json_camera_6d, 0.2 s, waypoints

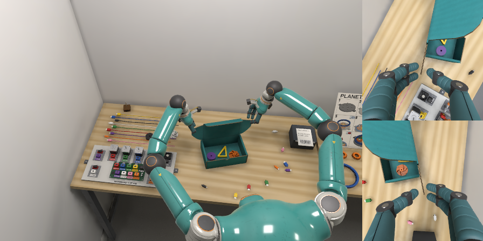R 361 -8 1587, -27 59 76, -1 -79 61, 15, tips 0 -17 145, 12 15 146, -12 16 147. L 59 38 1564, 32 50 81, 31 75 -58, 16, tips 0 17 146, 12 -16 147, -12 -16 147. Base. Camera 1406, -3 -65 -76
{"right": {"position": [0.361, -0.008, 1.587], "rotation": [-0.963, -0.157, -0.220, -0.011, -0.791, 0.612], "gripper": 0.015, "thumb": [0.000, -0.017, 0.145], "index": [0.012, 0.015, 0.146], "middle": [-0.012, 0.016, 0.147]}, "left": {"position": [0.059, 0.038, 1.564], "rotation": [0.897, -0.435, -0.082, 0.310, 0.750, -0.584], "gripper": 0.016, "thumb": [0.000, 0.017, 0.146], "index": [0.012, -0.016, 0.147], "middle": [-0.012, -0.016, 0.147]}, "base": [0.000, 0.000, 0.000]}

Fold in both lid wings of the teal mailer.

{"right": {"position": [0.354, 0.005, 1.604], "rotation": [-0.963, -0.154, -0.221, -0.015, -0.790, 0.613], "gripper": 0.004, "thumb": [0.000, -0.010, 0.146], "index": [0.012, 0.009, 0.147], "middle": [-0.012, 0.008, 0.147]}, "left": {"position": [0.064, 0.049, 1.581], "rotation": [0.897, -0.435, -0.082, 0.310, 0.748, -0.587], "gripper": 0.003, "thumb": [0.000, 0.010, 0.146], "index": [0.012, -0.008, 0.147], "middle": [-0.012, -0.008, 0.147]}, "base": [0.000, -0.001, 0.001]}
